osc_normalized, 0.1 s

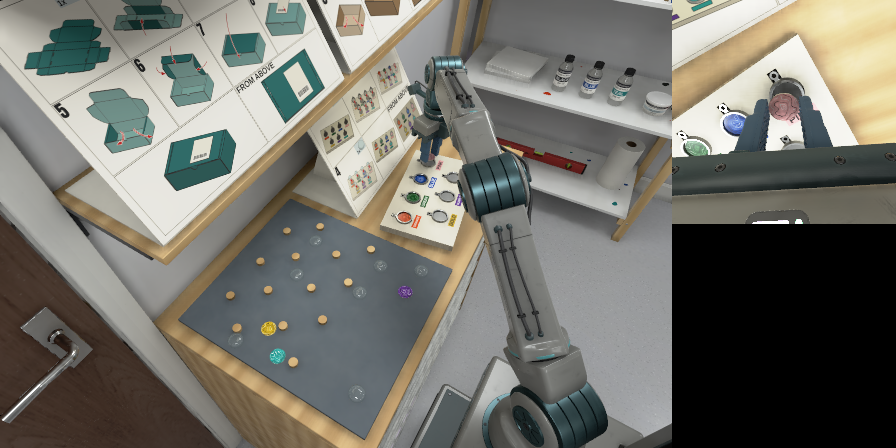R 506 -449 54, 1 1 -100, -30 -95 -1, 29. Base. Camera 219 368 763, 38 -53 -76, -83 -56 -4

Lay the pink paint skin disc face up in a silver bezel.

[0.000, -0.005, -0.004, 0.000, 0.000, 0.000, 0.59, 0.000, 0.000, 0.000]
